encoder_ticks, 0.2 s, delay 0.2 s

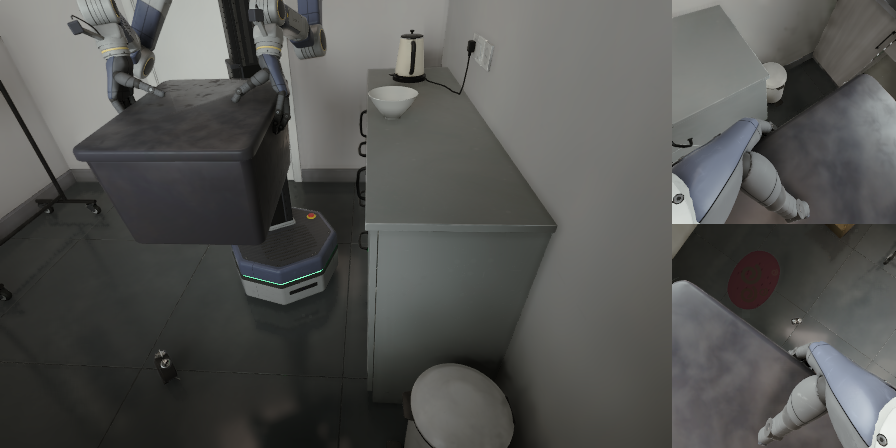R joints 86 37 -63 105 43 -101 112, 433 -382 1064, 51 56 -65, -19 -67 -72, 96, tips 15 -12 123, 21 107 124, 4 107 125, -13 107 121, -28 104 102. L joints -28 44 -12 66 4 -82 101, 559 -148 1055, 4 -71 -71, -62 -57 54, 96, tips 16 10 122, 21 -109 123, 4 -109 124, -13 -107 122, -28 -104 102. Torso joints 748. Camera 1431 -327 1353, -74 32 -59, 42 91 -4
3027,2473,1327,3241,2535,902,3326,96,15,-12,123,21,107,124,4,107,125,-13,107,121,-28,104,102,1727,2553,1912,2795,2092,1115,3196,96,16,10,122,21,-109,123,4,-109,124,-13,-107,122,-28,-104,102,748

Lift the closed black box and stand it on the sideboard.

2923,2550,1399,3172,2620,914,3353,89,15,-12,123,21,83,129,5,75,126,-12,104,123,-28,104,102,1704,2652,1925,2686,2137,1138,3182,89,14,7,123,22,-92,127,4,-74,124,-12,-92,125,-29,-104,102,748
